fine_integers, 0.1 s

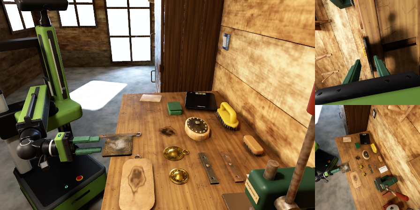R 703 -38 8, 68 74 0, 0 0 -100, 40. Camera 1275 -345 495, -58 68 -46, 76 65 0
70302,-3768,837,-14950,5810,-5787,3956

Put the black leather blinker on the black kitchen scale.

70291,-3766,460,-14942,5809,-5787,3956
